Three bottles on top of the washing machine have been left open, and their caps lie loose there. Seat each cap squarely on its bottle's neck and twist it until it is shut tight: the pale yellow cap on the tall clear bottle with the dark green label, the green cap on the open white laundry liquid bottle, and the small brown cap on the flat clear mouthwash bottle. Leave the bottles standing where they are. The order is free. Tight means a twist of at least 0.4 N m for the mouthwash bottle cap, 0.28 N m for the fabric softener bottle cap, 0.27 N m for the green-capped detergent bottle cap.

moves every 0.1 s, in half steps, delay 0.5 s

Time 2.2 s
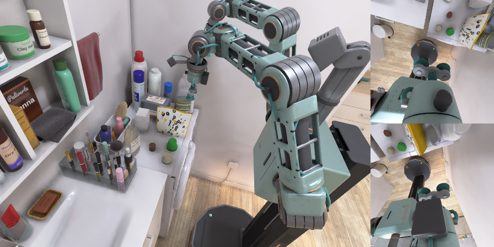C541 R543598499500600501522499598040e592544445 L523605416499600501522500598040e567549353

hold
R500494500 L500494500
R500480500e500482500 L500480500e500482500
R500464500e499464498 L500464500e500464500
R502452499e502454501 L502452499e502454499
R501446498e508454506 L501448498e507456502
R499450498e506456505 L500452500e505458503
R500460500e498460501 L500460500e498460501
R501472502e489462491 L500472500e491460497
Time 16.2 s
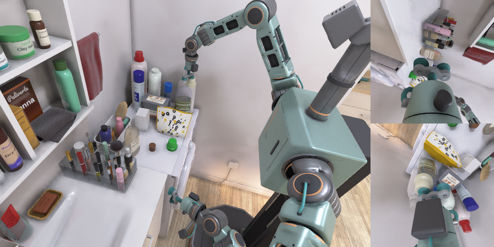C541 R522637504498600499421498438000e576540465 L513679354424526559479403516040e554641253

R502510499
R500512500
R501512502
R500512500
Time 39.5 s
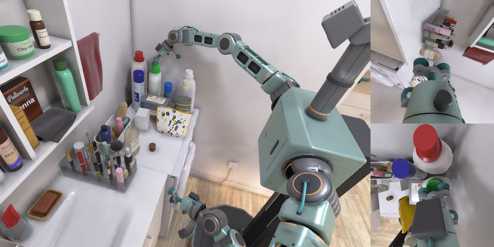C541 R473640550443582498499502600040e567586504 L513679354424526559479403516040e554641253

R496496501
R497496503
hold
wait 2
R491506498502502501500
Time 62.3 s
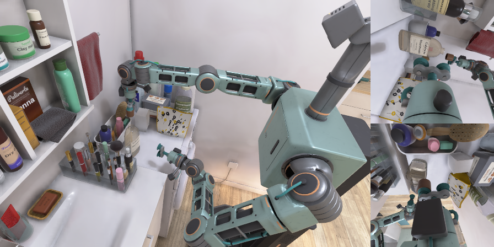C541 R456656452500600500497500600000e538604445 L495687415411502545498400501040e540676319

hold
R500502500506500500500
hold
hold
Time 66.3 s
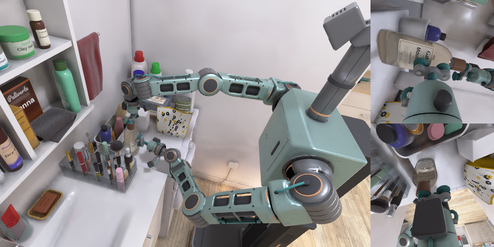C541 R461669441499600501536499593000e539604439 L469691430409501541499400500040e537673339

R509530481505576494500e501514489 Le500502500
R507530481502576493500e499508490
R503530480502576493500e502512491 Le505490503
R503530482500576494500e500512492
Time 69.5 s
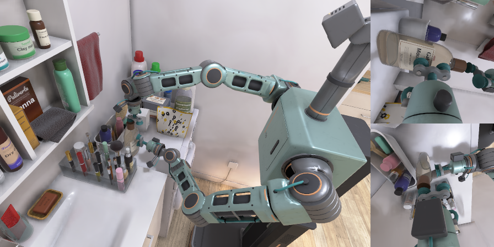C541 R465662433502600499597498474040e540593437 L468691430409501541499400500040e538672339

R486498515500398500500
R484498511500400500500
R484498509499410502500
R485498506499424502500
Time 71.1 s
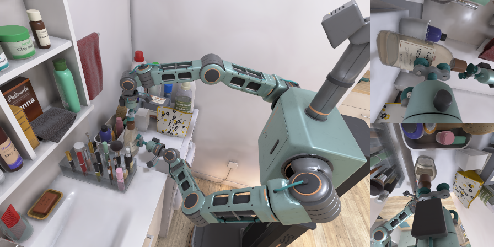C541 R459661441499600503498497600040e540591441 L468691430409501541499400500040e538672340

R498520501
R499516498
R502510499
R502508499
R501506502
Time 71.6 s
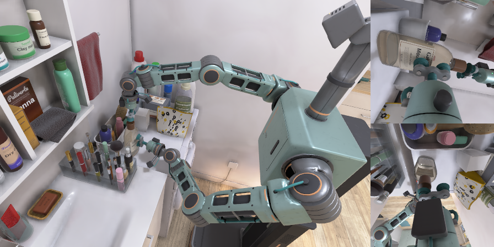C541 R459663442499600500498499600000e540594443 L468691430409501541499400500040e538672340

R500508500
hold
hold
L496500501500500500460
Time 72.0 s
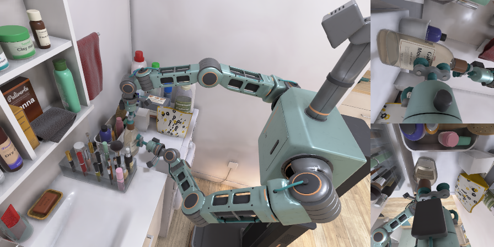C541 R458666441499600499497501600000e539596443 L468691430409501541499400500040e538672340

L493500504
L489500505
L487502506499500498500
L487502504
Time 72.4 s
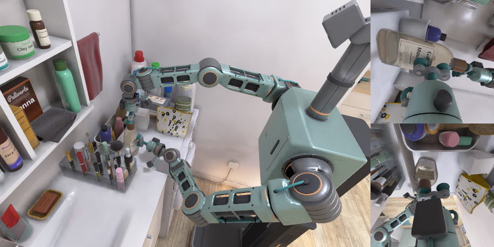C541 R458666441499600497497503600000e539596444 L468691430409501541499400500040e538672340

L489500505
L489500505
L489500505
L489500505
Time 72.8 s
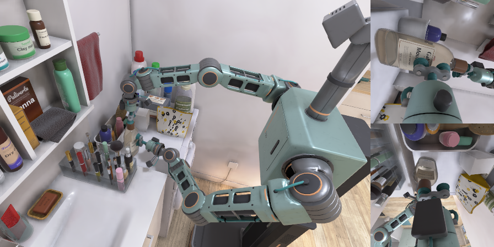C541 R459666441499600497497503600000e539596444 L467691431409501541499400500000e538671340

R500500500500500500500 L502500499
hold
hold
hold
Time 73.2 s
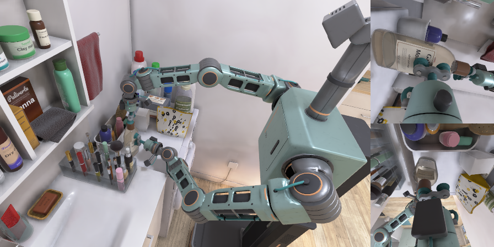C541 R459666441499600497497503600000e539596444 L464691432409502541499400501000e537670342

hold
hold
R500526500508500500500
R500548500511502501500
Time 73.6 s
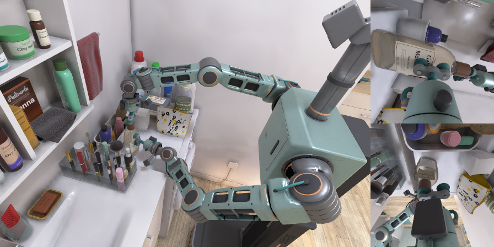C541 R459666441499600496497504600000e539596445 L464691432409501541499400501000e537670342

R503554503512510499500
R504544505512524497500
R507536504511544495500
R513534500511560495500
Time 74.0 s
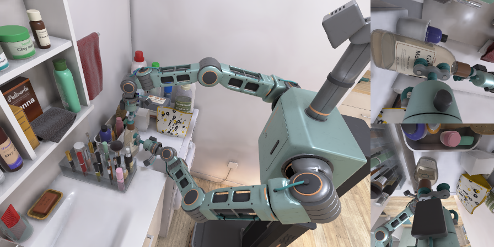C541 R459666441499600496497504600000e539596445 L464691432409502541499400501000e537670342

R515532500511568495500
R512532499510568493500 L501498504
R512532497510568491500
R511532495508570491500
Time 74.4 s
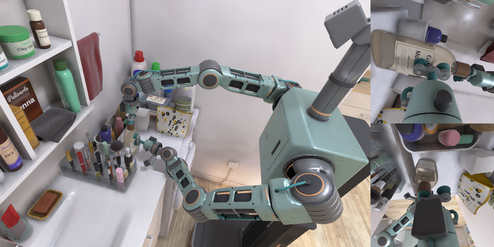C541 R459669441498600499505501600000e539598443 L464691431409501541499400500000e538670343

R510532491506572492500
R510532491505572490500
R507532489503570491500
R505532490503568491500
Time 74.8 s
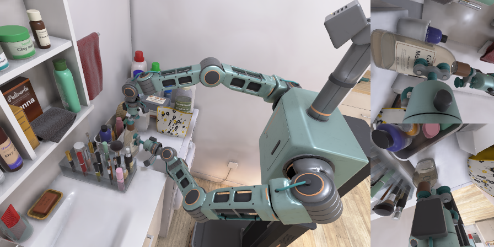C541 R462669440500600501552499585000e540594442 L464691431409502541498400500000e537670343

R505532488503568491500
R503532489501568489500
R502532491499556490500
R501532496499540490500
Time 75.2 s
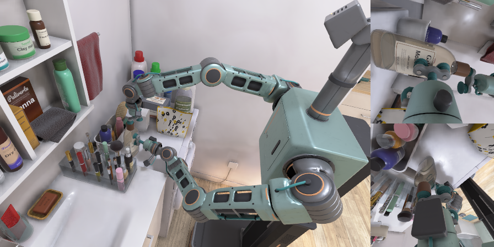C541 R464669439501600501583499555000e540594441 L464691431409502541498400500000e537670343

R502532499499524490500
R501532502
hold
hold
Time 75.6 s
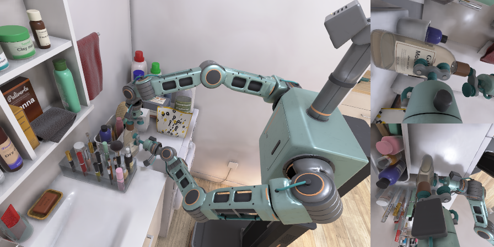C541 R465669435501600500600499506000e539596439 L464691431409502541498400500000e537670343

R501532504499502490500
R502536499497514490500
R503538497497528490500
R505538496497534490500
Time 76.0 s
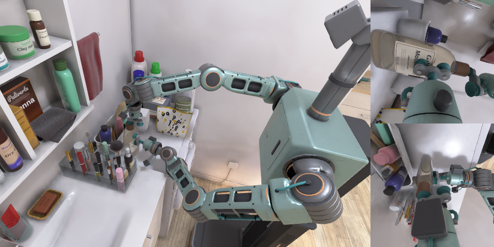C541 R465669435501600500600499491000e539598438 L464691431409502541498400500000e537670343

R505538496497536488500
R503540497497536488500 L503500503
R503540497495536489500
R502540501495524489500
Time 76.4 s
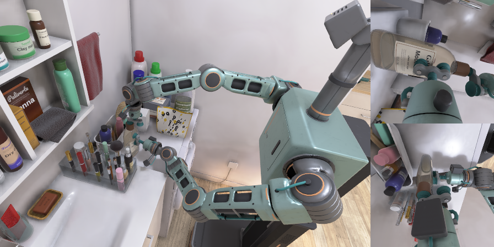C541 R465669434501600500599499488000e539598438 L464691431409502541498400500000e537670343

R503540503495512489500
hold
hold
R505540503495510489500
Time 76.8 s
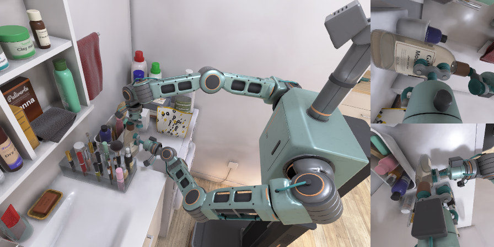C541 R465669432501600500593499462000e539601436 L464691431409501541499400500000e538670343

R507540502495518489500
R509540502493520490500
hold
hold
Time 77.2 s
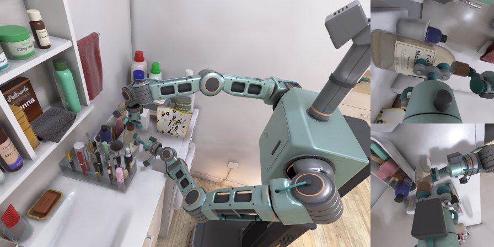C541 R465670432501600500590499456000e539602435 L464691431409501541499400500000e537670343

R506540505
hold
hold
L502498506498498499530
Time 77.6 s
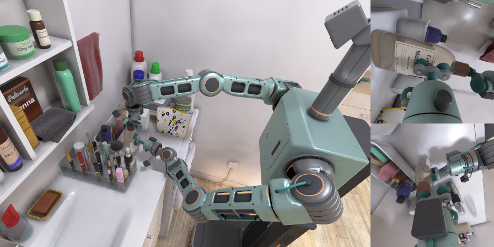C541 R465670432500600500587499450000e539602435 L464691431409500542499400500000e538670342

hold
hold
hold
hold
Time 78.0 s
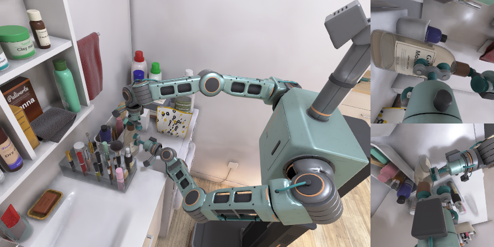C541 R465670431501600500586499449000e539602435 L464691431409500542499400500000e537670342

hold
hold
hold
L492508502
L496508501
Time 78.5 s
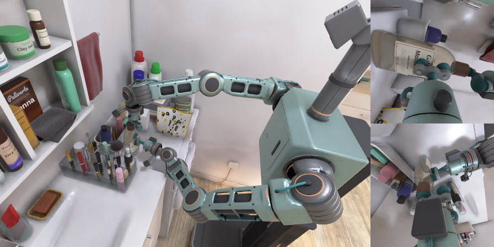C541 R465670431501600500586499449000e539602435 L464691431409500542499400500000e538670342

R506530505496500493530 L506506498
R507512504499498496500 L519506492
R505500503499498496500 L533504484
R503496503 L550496477500502500500
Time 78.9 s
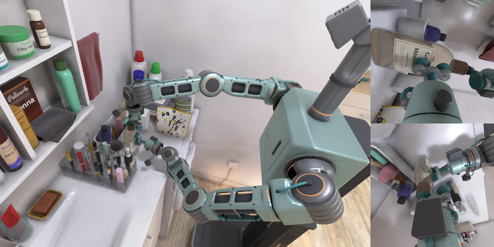C541 R465670431501600499585499448000e539603435 L466690431409501541499400500040e537670342

R504488501 L566490470500504500500
R506484500499500498500 L579486464e509516453
R504478499 L579488464498502501500e515518458
R500474500 L572490468498502501500e515516464
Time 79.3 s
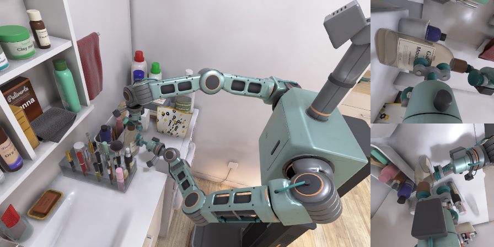C541 R466670432500600500586500448040e539600436 L469691430409501541499400501040e537671340

R509458502 L557492475500502500500
R525436501 L539496482
R549428504 L522498489
R574440505
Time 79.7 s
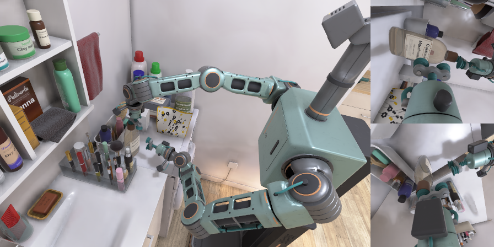C541 R466666432502600500586499449040e539597436 L485688423410502543498400502040e538674329

R578458504
R559470503
R532486501
R512496499
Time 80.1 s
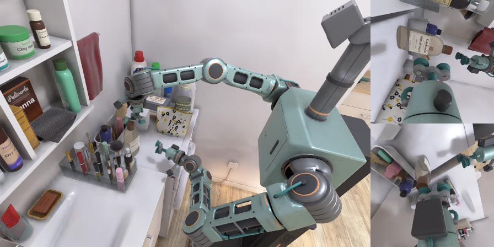C541 R471655432501600500586499448040e542585441 L494687418410503544498400502040e540676325

hold
L500500500
hold
hold
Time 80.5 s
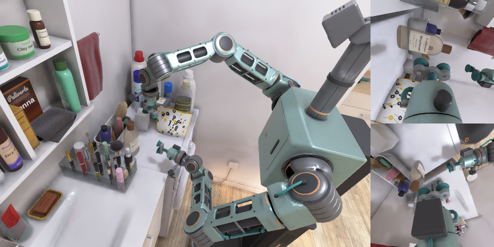C541 R483648433501600500586499449040e547574454 L494687419410502544498400502040e540676325

hold
L502500499
L504498501
hold
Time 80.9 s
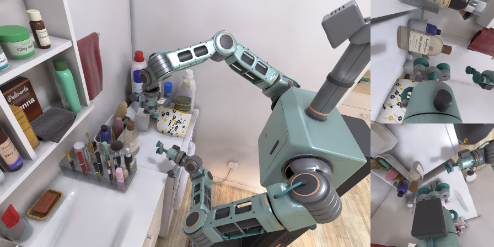C541 R484648433502600500586498449040e547573456 L494687418410502544498400502040e540676325

R500500500
hold
hold
hold
